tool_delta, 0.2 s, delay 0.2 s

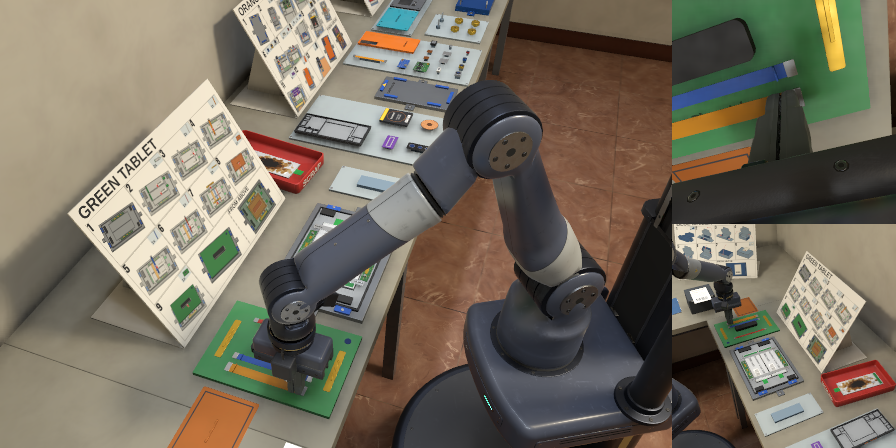R -64 871 566, 0 100 0, 94 0 -35, 0. Camera 1673, 0 68 73, 100 0 0

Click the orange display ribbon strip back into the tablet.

R500499491500500500499
